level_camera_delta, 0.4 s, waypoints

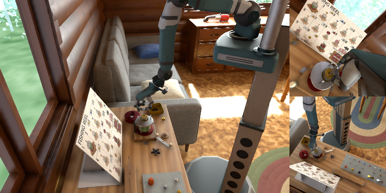R -16 692 936, 1 99 -10, -100 0 -2, 2, tips 18 33 107, 19 57 108, 6 44 68. Base. Camera 839, -1 54 84, 100 1 0

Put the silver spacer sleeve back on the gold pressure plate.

R500526500501499499498t500502499i500497499m500500500 B500500500
